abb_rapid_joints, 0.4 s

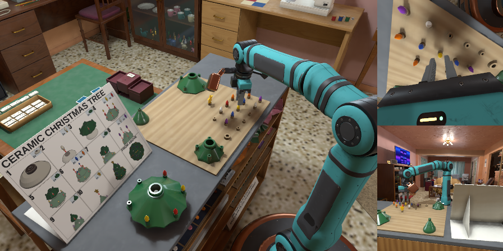R joints 46 -5 109 0 75 -76, 434 -389 66, 1 0 -100, -50 87 0, 22. Camera 227 590 812, 31 -67 -67, -91 -41 -1
MoveAbsJ [46.3,-4.9,109.5,0.4,75.1,-76.4], vmax, fine, tool0;
g_MoveTo 22.1;

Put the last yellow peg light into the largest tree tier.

MoveAbsJ [46.2,-4.9,109.9,0.2,74.5,-76.3], vmax, fine, tool0;
